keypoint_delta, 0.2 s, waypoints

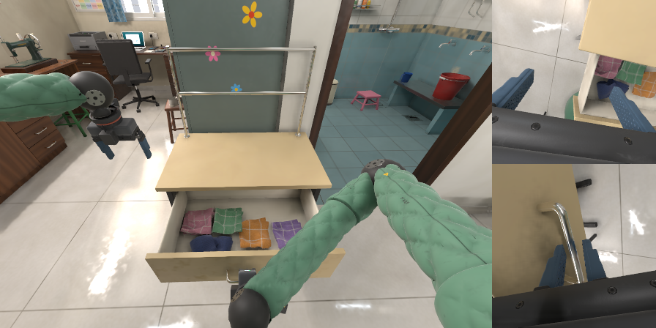R 5 680 247, -1 81 58, 2 58 -81, 25. L -365 375 503, 0 99 13, 100 -1 3, 108. Base. Head 0 39. Camera 1366, 0 64 77, 100 0 0

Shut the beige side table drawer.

R500500500501504494501496505 L500500500 B500500500
